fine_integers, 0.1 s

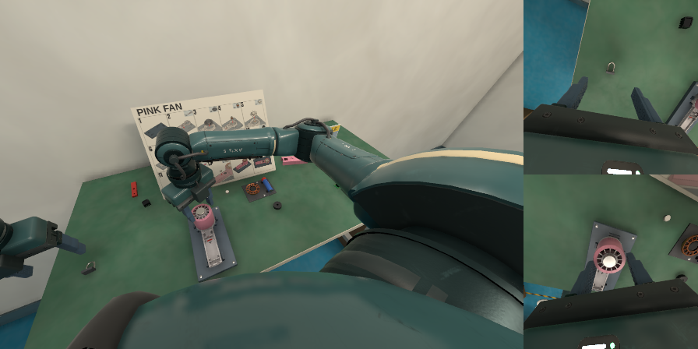R 422 -73 87, 0 0 -100, 33 -95 0, 56. L 459 226 114, 17 -2 -98, -8 -100 0, 78. Base. Camera 96 -47 502, 58 -41 -71, -58 -82 0
42227,-7287,8676,30951,5173,22,5555,45901,22578,11444,31156,-1273,2720,7846,0,0,0

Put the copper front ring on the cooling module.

40912,-9790,9809,30940,5540,733,6605,45891,22566,11443,31158,-1273,2721,7845,-7,20,0
